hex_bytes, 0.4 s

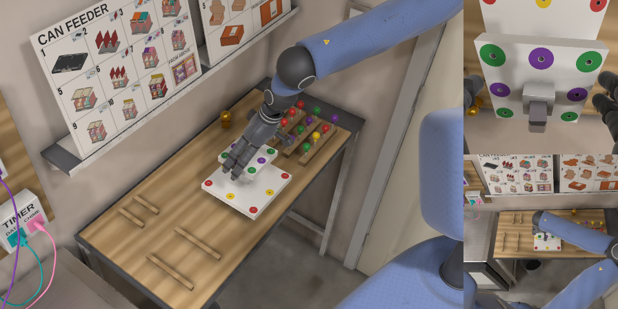R 53 902 898, -24 95 20, -61 1 -79, 136, tips 0 -81 177, 15 78 178, -15 78 179. Base. Camera 1091, 1 71 70, 100 -1 0

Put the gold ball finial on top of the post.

7A07F86E38008008001C2800813800800800800800800800800800800
